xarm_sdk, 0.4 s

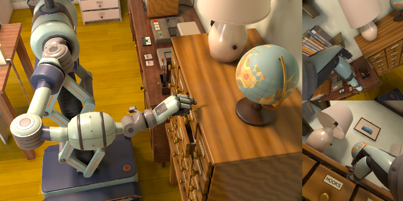R 496 -550 1210, 87 11 -49, 49 3 87, 18, tips 15 24 124, 15 69 126, 6 44 74, -10 40 66. L 378 -67 1436, 0 0 -100, -100 0 0, 96, tips 15 12 123, 21 -106 124, 4 -106 125, -13 -107 122. Camera 242 -1249 1994, 12 69 -71, 98 -20 -3
right.set_servo_cartesian([496.5, -549.5, 1210.5, 119.2, -1.4, 96.5])
right.set_gripper_position(155)
right.move_thumb(14.9, 23.9, 124.4)
right.move_index(15.2, 69.4, 125.6)
right.move_middle(6.1, 43.5, 74.3)
right.move_ring(-10.1, 40.2, 65.8)
left.set_servo_cartesian([377.9, -67.0, 1436.0, 180.0, 0.1, -90.0])
left.set_gripper_position(850)
left.move_thumb(15.0, 12.0, 123.1)
left.move_index(21.1, -105.6, 124.2)
left.move_middle(4.0, -106.2, 125.3)
left.move_ring(-12.6, -106.9, 121.5)

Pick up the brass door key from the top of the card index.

right.set_servo_cartesian([495.8, -553.8, 1210.3, 104.7, -0.6, 100.4])
right.set_gripper_position(168)
right.move_thumb(14.8, 22.8, 124.6)
right.move_index(15.0, 70.1, 125.8)
right.move_middle(6.1, 43.6, 74.0)
right.move_ring(-10.1, 40.3, 65.6)
left.set_servo_cartesian([378.0, -67.1, 1436.0, 180.0, 0.1, -90.0])
